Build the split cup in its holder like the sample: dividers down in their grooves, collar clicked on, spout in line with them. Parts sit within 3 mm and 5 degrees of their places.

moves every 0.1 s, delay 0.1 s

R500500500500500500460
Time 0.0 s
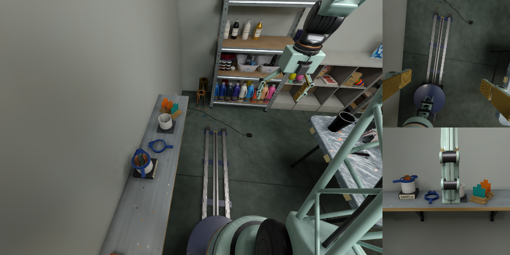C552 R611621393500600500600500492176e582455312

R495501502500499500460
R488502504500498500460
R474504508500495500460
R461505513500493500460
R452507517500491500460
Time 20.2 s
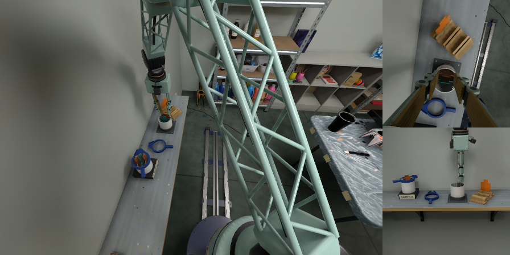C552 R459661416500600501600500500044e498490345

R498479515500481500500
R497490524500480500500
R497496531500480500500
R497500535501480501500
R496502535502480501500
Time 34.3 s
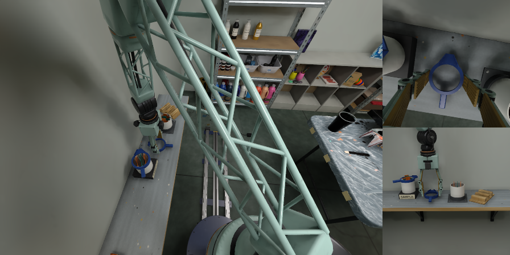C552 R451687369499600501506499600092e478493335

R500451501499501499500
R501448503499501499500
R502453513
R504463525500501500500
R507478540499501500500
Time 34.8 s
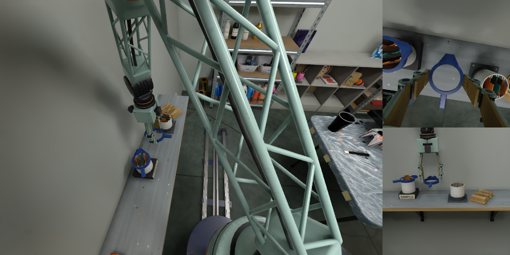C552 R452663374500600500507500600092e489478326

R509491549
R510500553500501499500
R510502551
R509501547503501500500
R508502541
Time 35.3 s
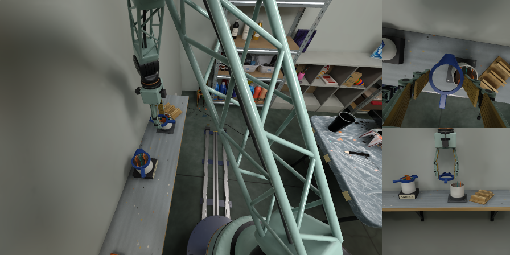C552 R456661399500600498509502600092e495484338

R506506533
R505511526502501500500
R503516515
R501516507
R500513501
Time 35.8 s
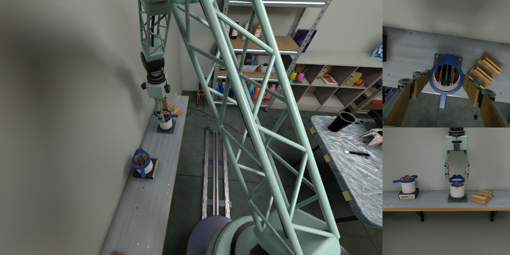C552 R458666410500600500510500599092e496491345

R500508500
hold
hold
R500500500
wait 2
R500502500
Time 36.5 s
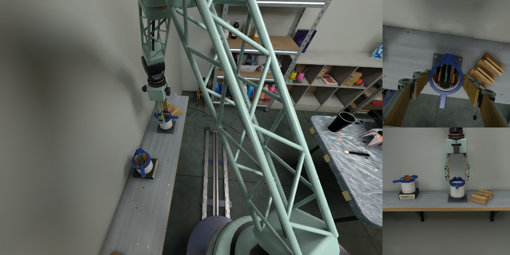C552 R459669410500600500510500600092e495492346

R500505500
R500508500
R500509500
R500509500
R500509500
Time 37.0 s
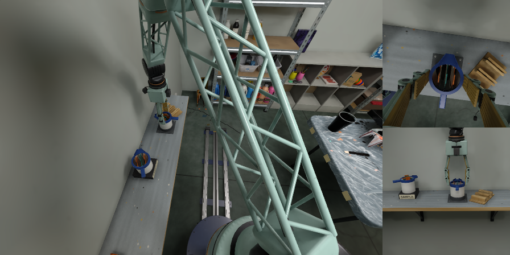C552 R459672410500600500510500600092e494494347

R500509500
R500509500
R500510500
R500512500
hold
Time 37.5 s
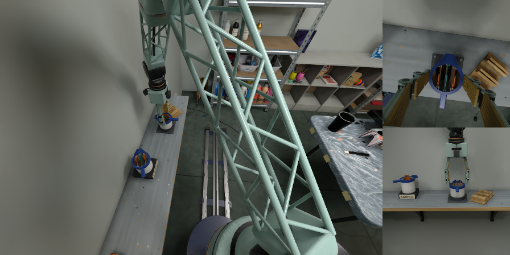C552 R458675410500600501510500600093e494495349

hold
hold
R500504500
R500500500
R500497500
R500495500
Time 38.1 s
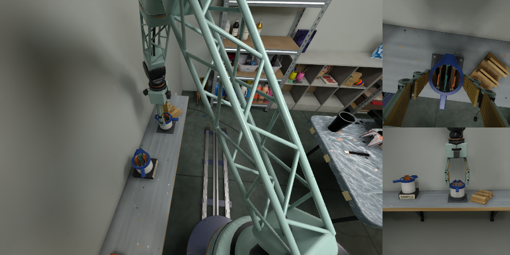C552 R459674410500600500510500600092e494495348

hold
hold
hold
R500496500
R500492500
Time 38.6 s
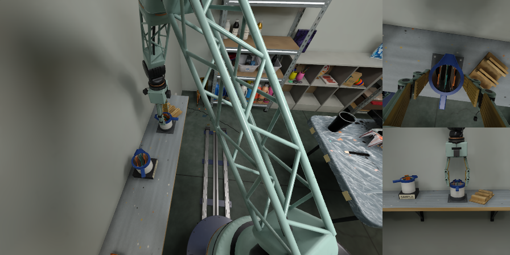C552 R459673410500600500510500600092e494494348

R500491499
R500493499
R500496500
R500497500
hold
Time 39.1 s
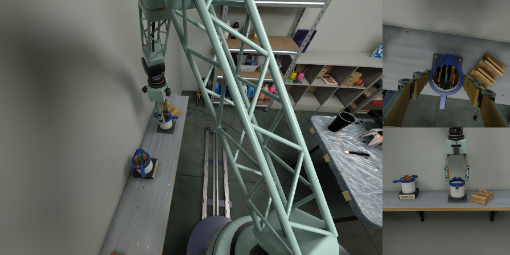C552 R458670410500600500510500600092e495492346

R500499500
hold
hold
R500502500
R500505500
R500509501
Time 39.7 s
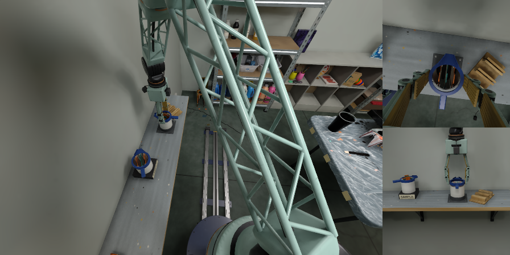C552 R458670410500600500510500600092e495493346

R500512500
R500511500
R500508500
R500503500
hold
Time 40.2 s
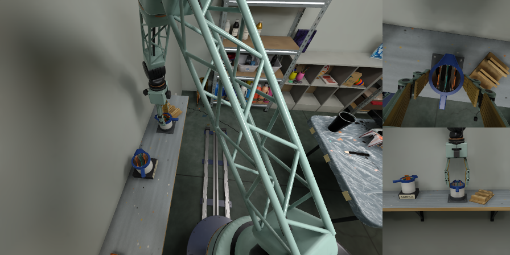C552 R458674410500600500510500600092e494495348

hold
R500501500500500500515
hold
hold
hold
hold
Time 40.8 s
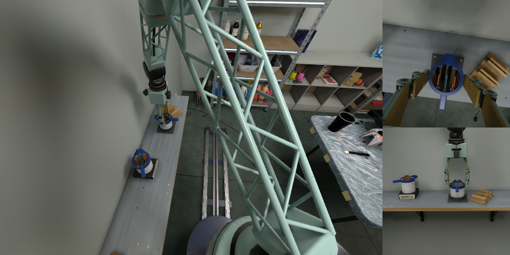C552 R459675410500600500510500600108e494495348

hold
R500493500
R500482500
R500479500
R500488500
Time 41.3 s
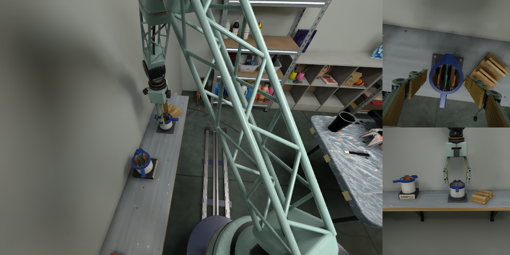C552 R458670410499600501510499600108e495492346

hold
hold
hold
hold
R500500500500500500465
hold
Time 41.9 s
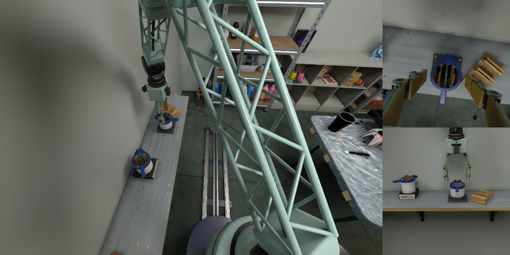C552 R459669410500600500510500600108e495492346

hold
hold
hold
hold
hold
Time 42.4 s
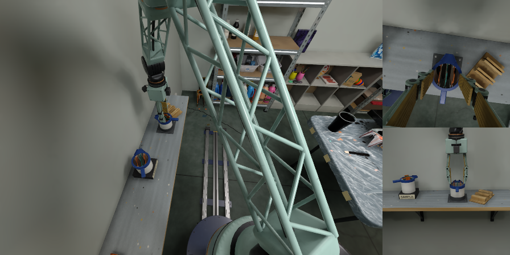C552 R459669410500600501510500600073e495492346

hold
R500503500
R500507500
R500511500
R500511500
R500512500
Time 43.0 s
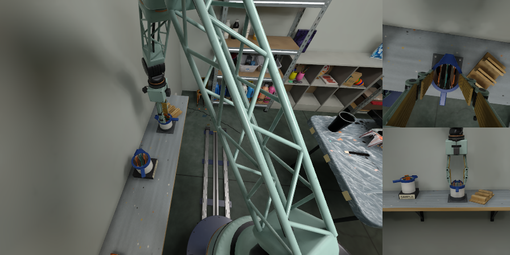C552 R458670410500600500510500600073e495493347

R500515500
R500516500
hold
hold
hold
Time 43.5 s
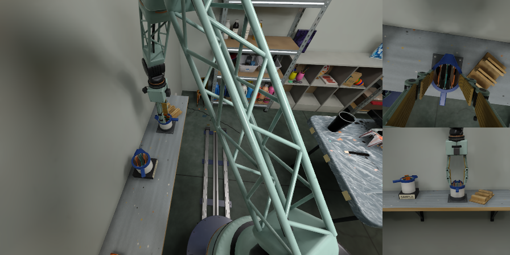C552 R458671411500600500510500600074e494494348

R500505500
R500496499500500500533
R500494499
hold
hold
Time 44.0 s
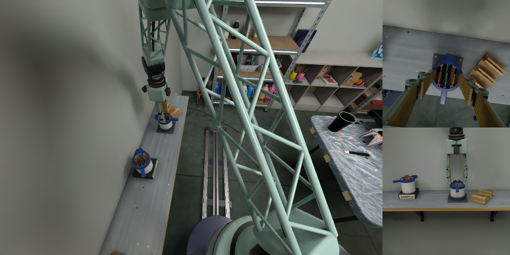C552 R458669410500600500510500600073e495492346

hold
hold
hold
hold
hold
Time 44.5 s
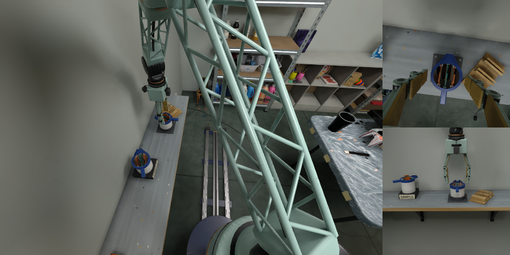C552 R458669410500600500510500600108e495492346

hold
R500501500
R500508500
R500515500
R500515500
R501509500
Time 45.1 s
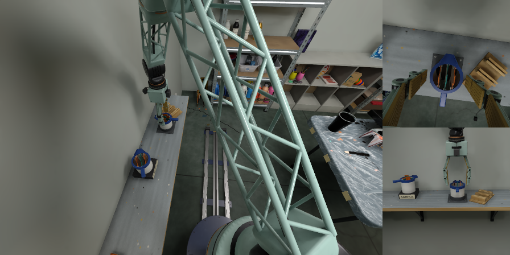C552 R458674410500600500510500600108e494495348

hold
hold
hold
R500500500500500500472
hold
hold
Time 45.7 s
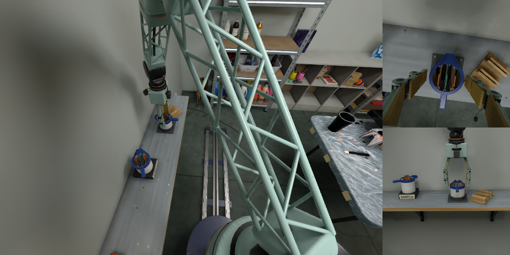C552 R459674410500600500510500600107e494495349

hold
hold
hold
hold
hold
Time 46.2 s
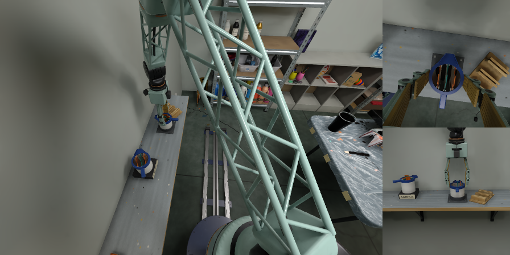C552 R459674410500600500510500600092e494495348

hold
hold
R499499500
R499497500
R500495500
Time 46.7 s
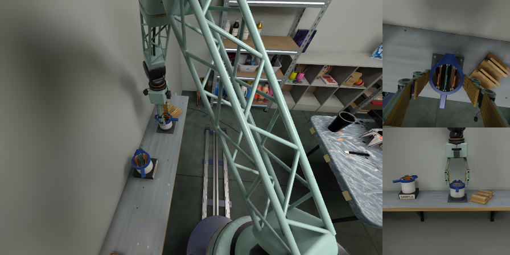C552 R458674410500600500510500600092e494495348

hold
hold
R500499500
hold
hold
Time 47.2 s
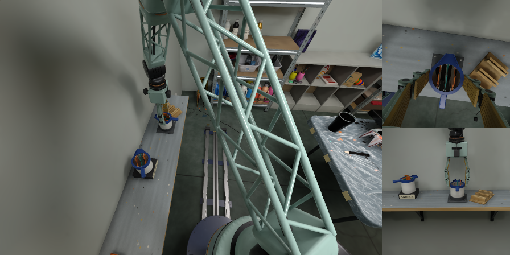C552 R459673410500600500510500600092e494494348

hold
hold
R500503500
R500505500
hold
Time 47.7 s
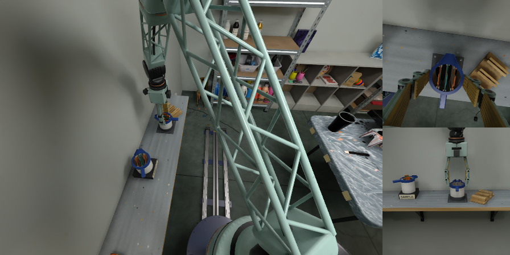C552 R459674410500600500510500600092e494495348

R500500500
hold
hold
R500500500
hold
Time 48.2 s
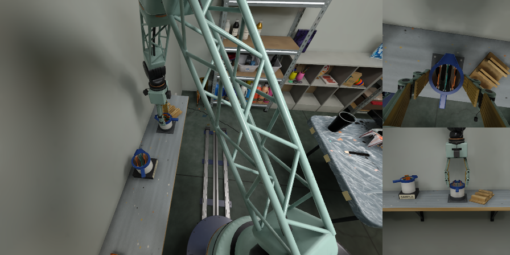C552 R459674410500600500510500600092e494495348

R500500500500500500519
hold
hold
hold
hold
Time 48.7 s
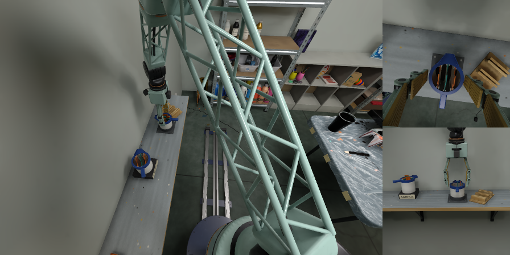C552 R459674410500600500510500600112e494495348

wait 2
R500494500
R500487500
R500473500
R502463500
R508456499
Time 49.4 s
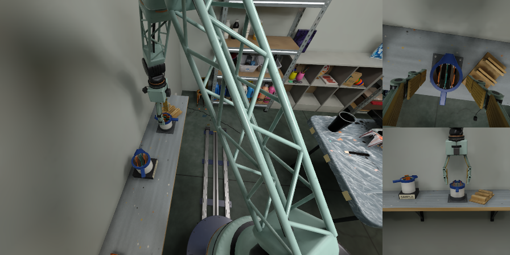C552 R459667410499600500510500600112e497489344

R515456498
R522461498
R526468497
R523478498
R516487499
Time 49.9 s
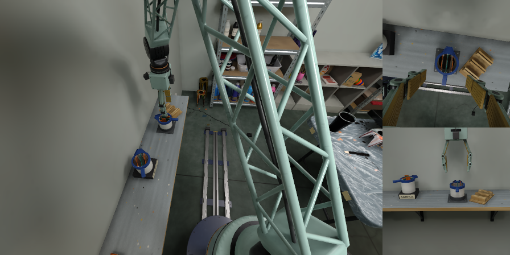C552 R468647409499600501510499599112e507477335

R507494500
hold
R500500500500500499500
hold
hold
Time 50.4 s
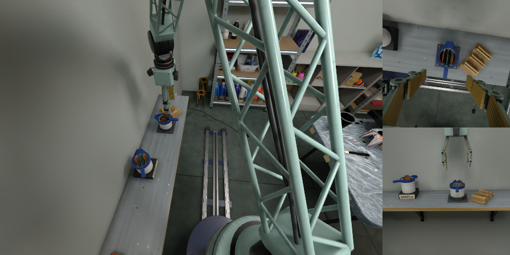C552 R471644409499600500510500600112e509476335

hold
hold
hold
hold
hold
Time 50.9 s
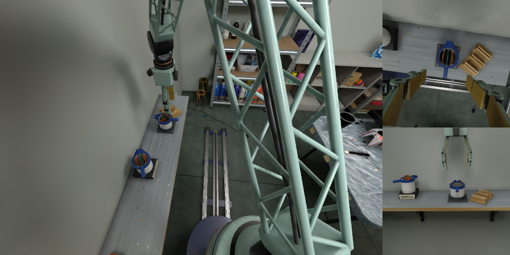C552 R471644409500600500510500600112e508476335

hold
hold
hold
hold
hold
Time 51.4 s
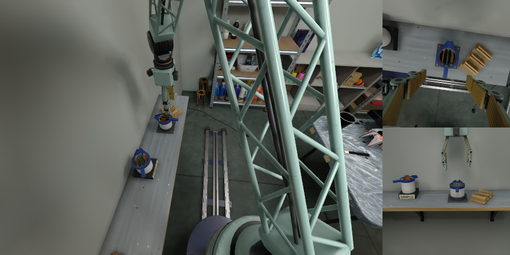C552 R471644409500600500510500600112e508476335

done
